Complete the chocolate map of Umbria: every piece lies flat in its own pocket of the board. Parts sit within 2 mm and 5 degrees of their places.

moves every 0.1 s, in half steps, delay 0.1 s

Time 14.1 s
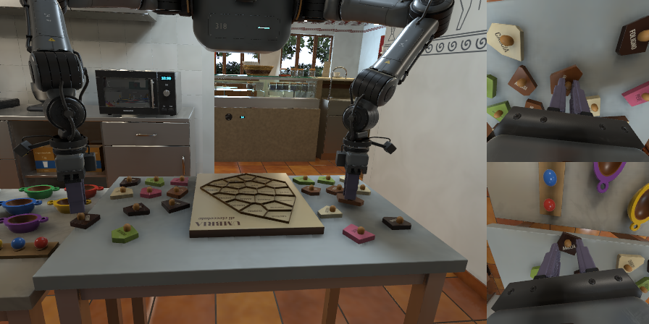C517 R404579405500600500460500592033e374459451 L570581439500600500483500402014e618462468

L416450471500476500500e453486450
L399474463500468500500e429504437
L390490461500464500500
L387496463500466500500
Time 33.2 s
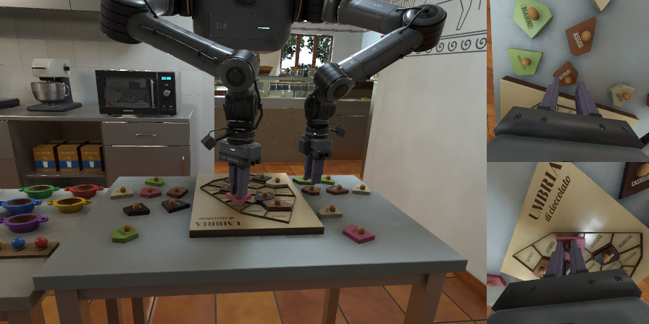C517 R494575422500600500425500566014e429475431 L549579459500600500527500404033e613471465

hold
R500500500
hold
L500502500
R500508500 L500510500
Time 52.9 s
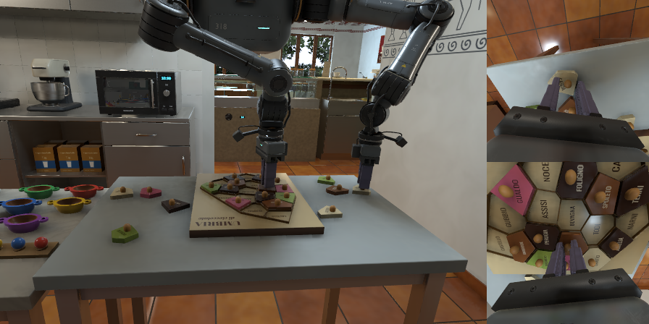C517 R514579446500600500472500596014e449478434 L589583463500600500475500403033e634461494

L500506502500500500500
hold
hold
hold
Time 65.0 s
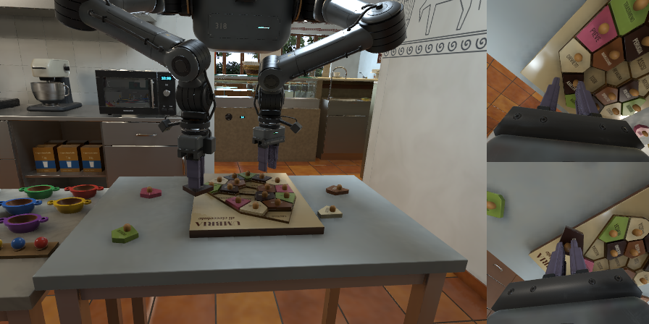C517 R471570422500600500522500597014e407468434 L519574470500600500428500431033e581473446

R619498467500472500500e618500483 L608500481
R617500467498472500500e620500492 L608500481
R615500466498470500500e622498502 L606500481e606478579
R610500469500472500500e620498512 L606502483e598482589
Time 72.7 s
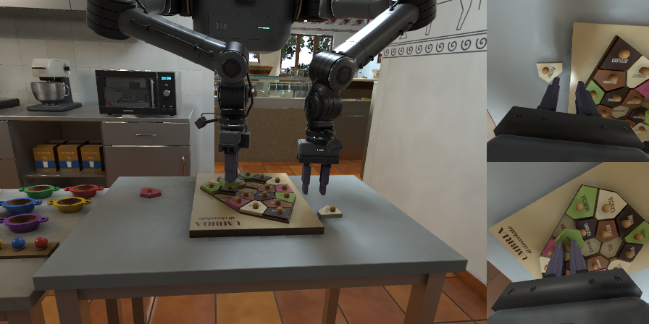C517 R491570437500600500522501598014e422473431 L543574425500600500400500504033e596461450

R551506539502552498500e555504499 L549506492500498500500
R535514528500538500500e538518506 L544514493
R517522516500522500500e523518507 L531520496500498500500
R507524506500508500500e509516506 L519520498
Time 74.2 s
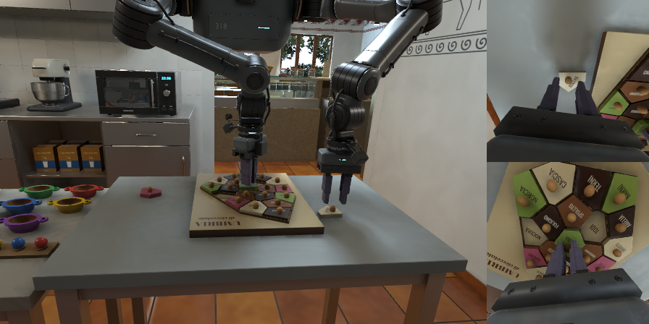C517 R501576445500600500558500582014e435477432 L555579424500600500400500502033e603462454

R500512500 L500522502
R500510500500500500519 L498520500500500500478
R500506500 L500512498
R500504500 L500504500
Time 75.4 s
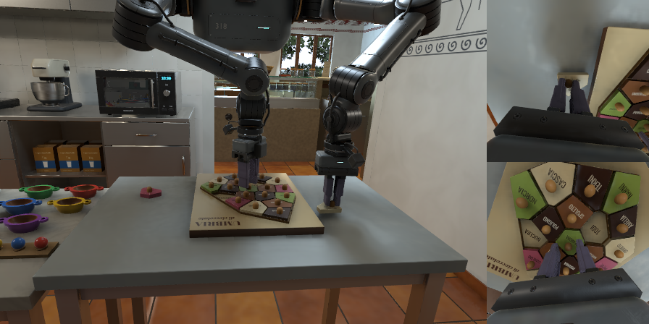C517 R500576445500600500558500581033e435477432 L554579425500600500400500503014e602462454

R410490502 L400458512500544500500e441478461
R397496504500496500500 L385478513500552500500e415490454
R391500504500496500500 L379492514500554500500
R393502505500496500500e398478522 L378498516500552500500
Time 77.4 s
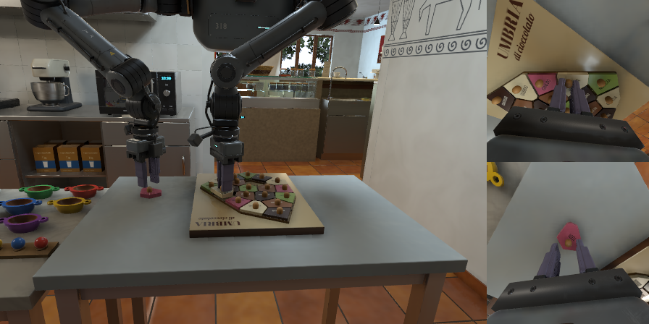C517 R431580447500600500552500585033e372465456 L485577433500600500455500589014e544462440

R500524500500500500478 L502518500500500500519e505524505
R498514500 Le504514503
R498504502 L500508498
R500500500
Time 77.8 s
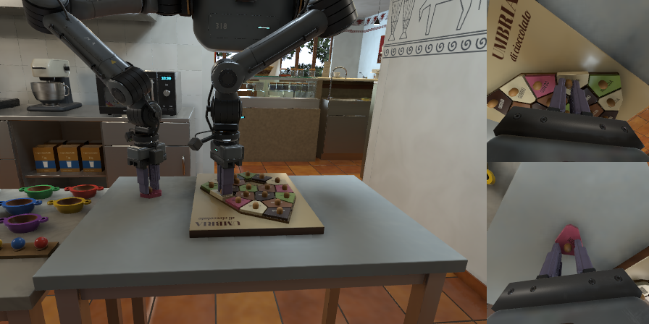C517 R431585447500600500552500585020e373468455 L485579434500600500455500589014e545467441

hold
hold
R500496500500500500496 L504502501
R502478500 L504490501500498500500
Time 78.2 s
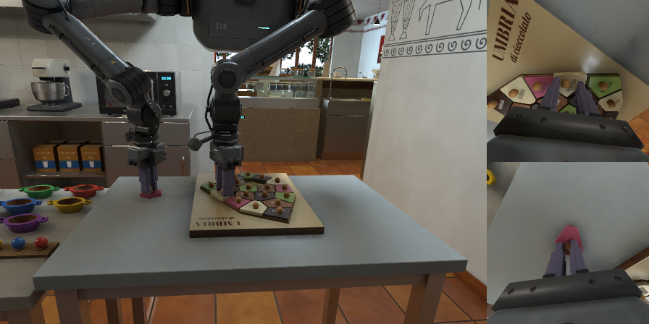C517 R431584447500600500552500585014e373468455 L485579433500600500455500589033e545467441

R508456502 L509474498500494500500
R534442505 L524460493500482500500
R564440509e535484460 L545456489500468500540
R591456512500502500500e565498440 L566454487500454500540
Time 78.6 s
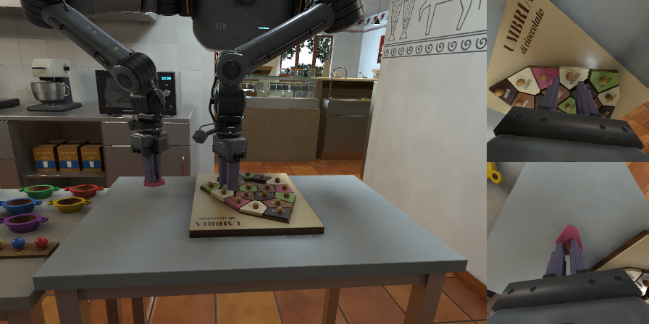C517 R436574448500600500552500585014e373465454 L489573433500600500446500584033e549464440

R604478513e590512430 L577454485500444500540
R609494516502504500500 L581456484502440500540
R611498516 L581456482502440500540
R611500516500502500500 L579456483500440498540
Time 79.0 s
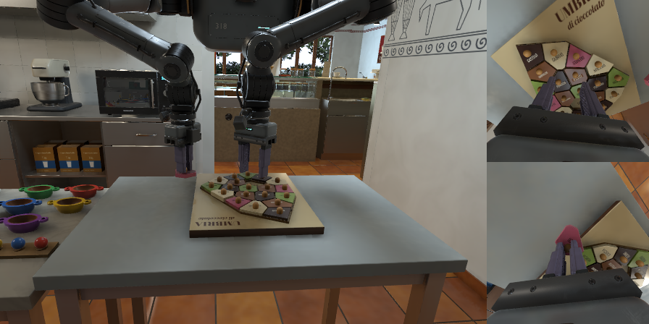C517 R459570451500600500554500584014e391467440 L506562429499600500416500555056e567459440

R611500516500502500500 L578458485500440498531
R609500516500504500500e616520473 L579456483500442500500
R609500516e616516481 L579456481500442500500
R609500514e619502485 L579456483500442500500e568470528
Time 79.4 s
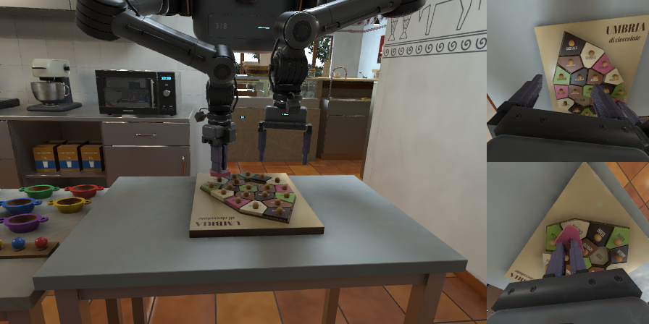C517 R483570455500600500556500583014e416473432 L523553425500600500401500512094e585455444

R601500514500502500500e616490493 L579456483500442500500e560452526
R584506511e589496502 L575458485502444500500e553456529
R560514508500502500500e562510508 L568462485502448500500e549472530
R531522506e531516508 L551476490500462500500e536486524
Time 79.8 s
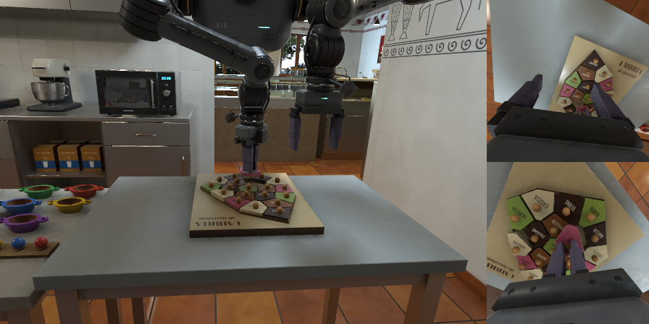C517 R503571457500600500557500582014e440473431 L540543422500600500405500469094e599447450

R512524500e511514506 L530486494500476500500e518482512
R500518498 L511492496e502478502
R498510500 Le498486500
L502498500500500498500
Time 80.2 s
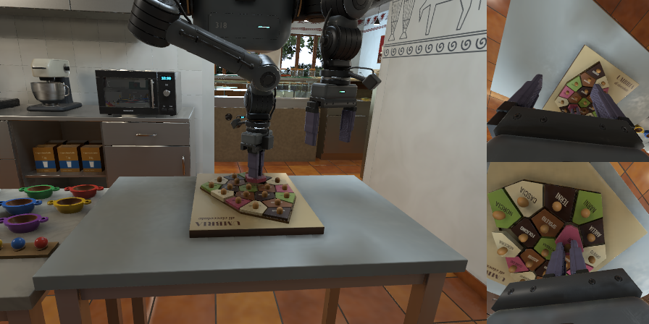C517 R506575458500600500557500582014e445475433 L546540421499600500411500454094e605442454

L500500500
hold
hold
R500500502
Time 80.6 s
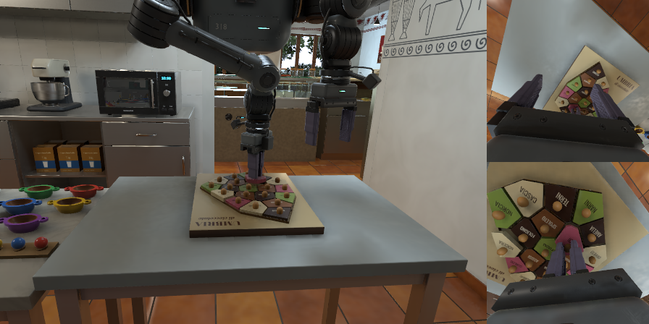C517 R506575458500600500557500582014e444476433 L546540420500600500411500454094e604442453

hold
hold
R500500502
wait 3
R500506500500502500500
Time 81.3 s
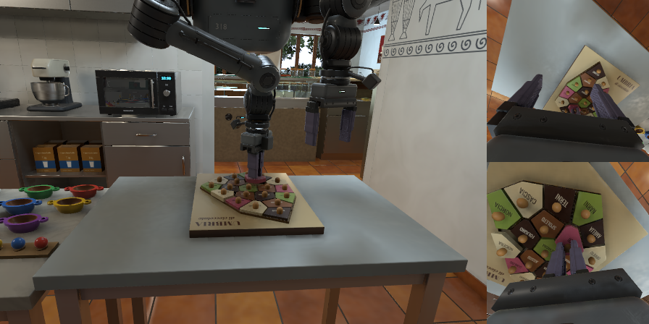C517 R506576458500600500557500582014e444476433 L546540420500600500411500454094e604442453

R500514500
R500518500
R500518500500500500519
R500512500
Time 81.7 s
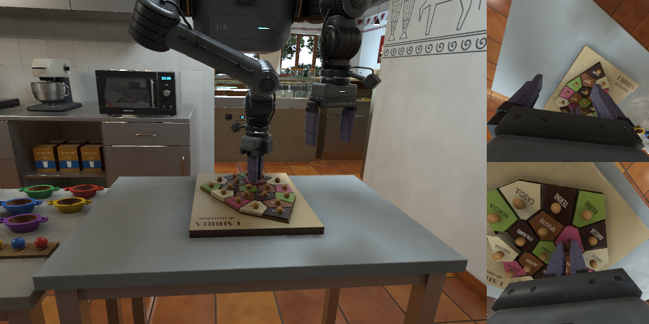C517 R506579458499600500558500582014e444478433 L546540421500600500411500454094e604442453

hold
hold
hold
hold
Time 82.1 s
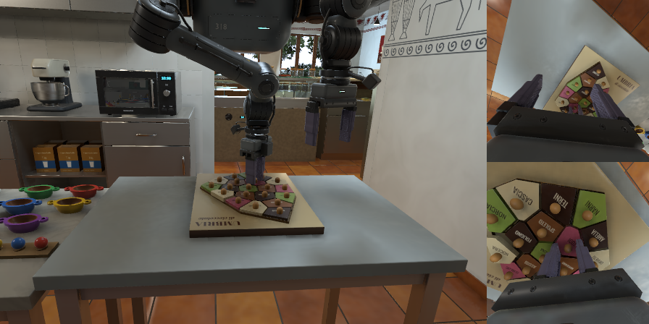C517 R506580458500600500558500582033e445479434 L546540420500600500411500454094e604442453

R500496500
R500478498
R495460493
R479452475
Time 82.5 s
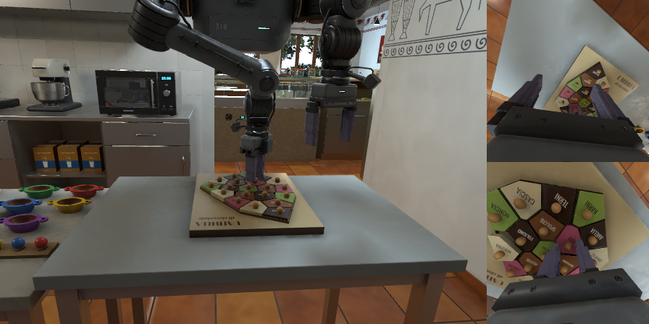C517 R506576458500600500558500582033e444478433 L546540421500600500411500454094e604442453

R461456453500498500500e451458482 L500500500
R446472434500496500500e434460484
R438490424500496500500e429466490
R436502424500496500500
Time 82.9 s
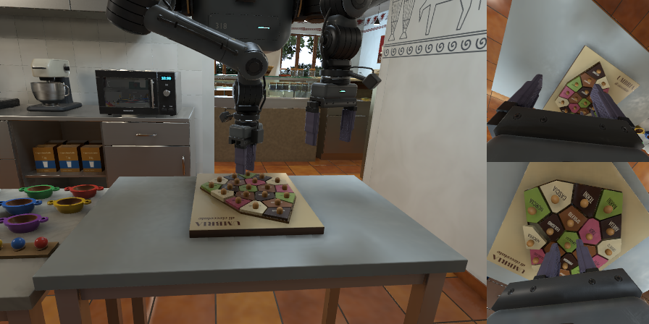C517 R496569446500600500556500583033e434470430 L546540420500600500411500454094e604442453

R441508429500496500500
R456512446500496500500
R474512468
R489508485
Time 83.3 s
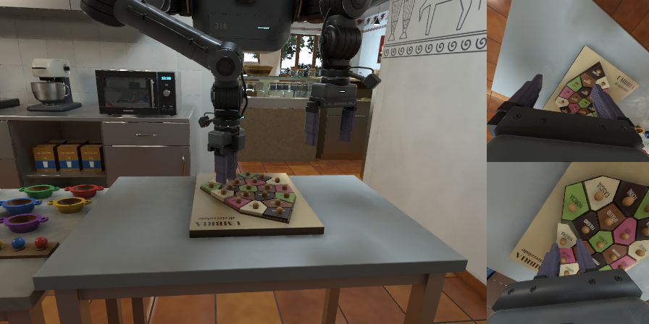C517 R485570433500600500554500584033e421466429 L546540420500600500411500454094e604442453

R497506495
hold
hold
hold
R502512500
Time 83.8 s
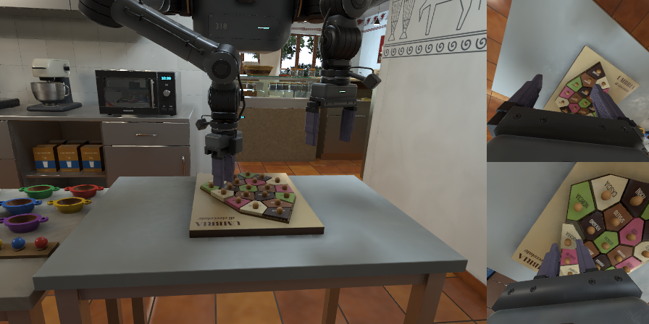C517 R484572432500600500554500584033e420466430 L546540421500600500411500454094e604442453

R502526500
R500532500
R500528500500500500478
R500518498
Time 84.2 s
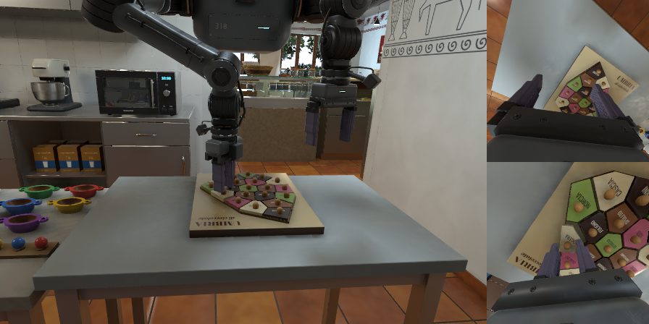C517 R484576432500600500554500584033e421469430 L546540421500600500411500454094e604442453

R500506500
hold
hold
hold
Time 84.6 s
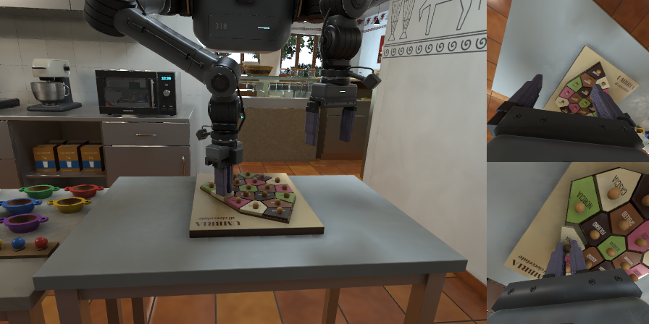C517 R484578432500600500554500584014e422471431 L546540420500600500411500454094e604442453

R500498500
R501488504500502500496
R502480509
R504480509500502500500
R504484509500504500500e503488496
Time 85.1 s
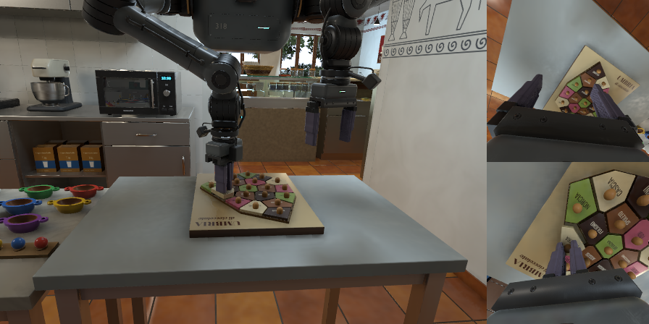C517 R485576433500600500555500584014e421470430 L546540421500600500411500454094e604442453

hold
R500500502
hold
hold
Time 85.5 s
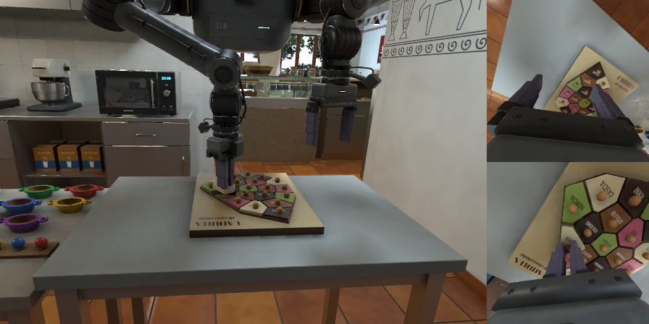C517 R485574434500600500556500583014e421468430 L546540420500600500411500454094e604442453

hold
hold
hold
R500500498
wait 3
R500510500
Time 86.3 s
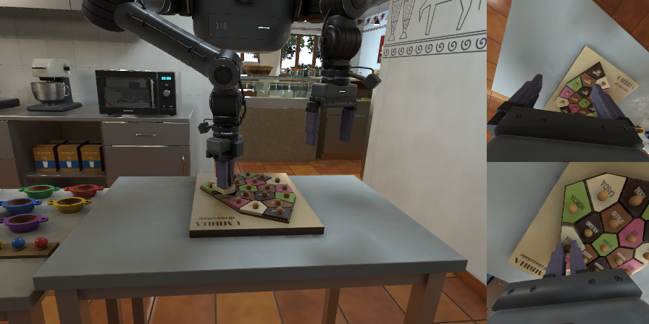C517 R485574434500600500556500583014e421468430 L546540421500600500411500454094e604442453

R500522500
R500526500
R500524500500500500519
R500514500
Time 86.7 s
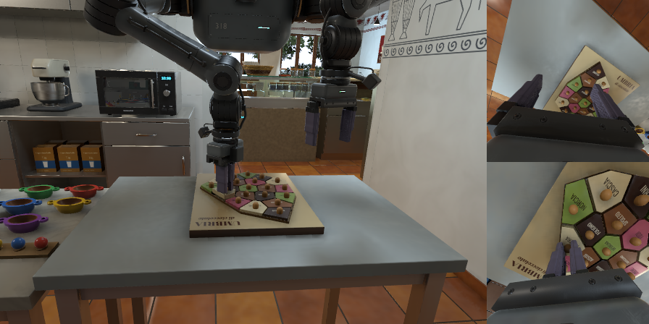C517 R485578434500600500556500583014e422471431 L546540421500600500411500454094e604442453

hold
hold
hold
hold
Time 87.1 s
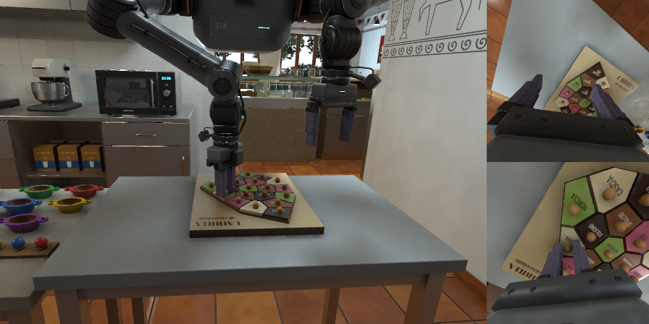C517 R485580434500600500556500583031e423472431 L546540420500600500411500454094e604442453

R500498500
R498484502
R495462503
R484432507
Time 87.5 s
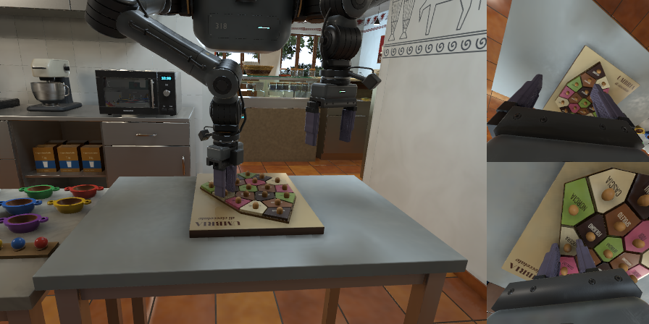C517 R485578434500600500556500583033e422471431 L546540421500600500411500454094e604442453

R471408512500500500540e456442493
R460396518500500500540e448428496
R457396522500500500540e449422500
R466422518502500500540e465428501
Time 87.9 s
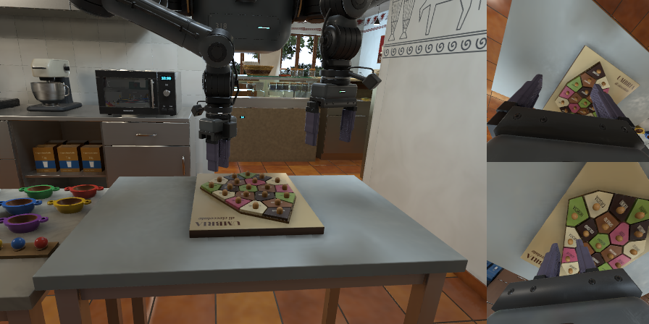C517 R479560436500600499556500583034e413459430 L546540420500600500411500454094e604442453

R477452512502500500540e481450502
R491476506502500500531
hold
R500498500
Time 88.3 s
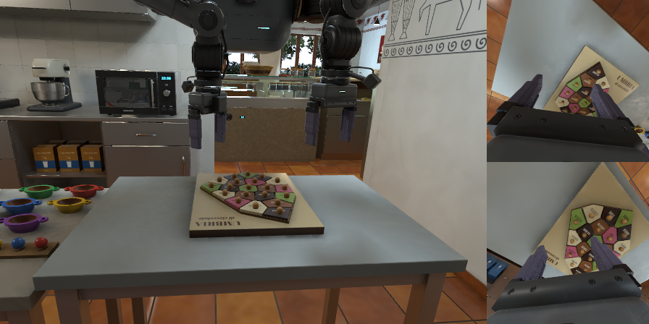C517 R474548439500600500556500583092e408448430 L546540421500600500411500454094e604442453

hold
hold
hold
hold
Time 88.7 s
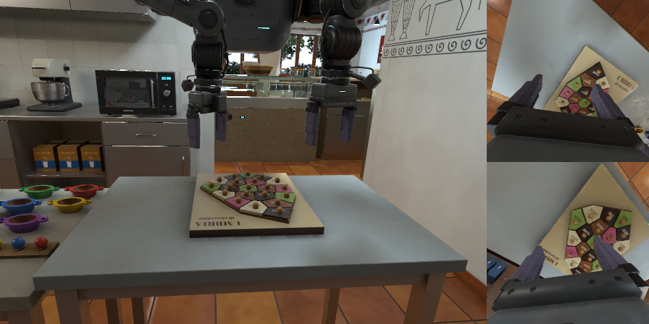C517 R474547439500600500556500583094e408448430 L546540420500600500411500454094e604442453

hold
hold
hold
hold
